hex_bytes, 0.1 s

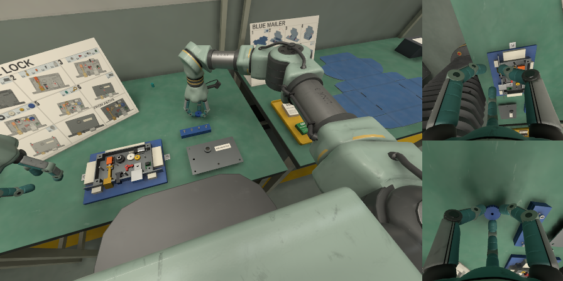R -55 513 505, 0 100 0, -11 0 -99, 28, tips 0 -23 147, 19 11 147, -19 11 147. L -410 367 144, 0 100 0, -59 0 81, 41, tips 0 21 147, 18 -11 147, -37 -22 146. Base. Camera 537, 0 82 57, 100 0 0

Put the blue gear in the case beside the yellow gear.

800800800800800800D3B800800800800800800800800800800800800800800800B6F800800800800800800800800800800800800
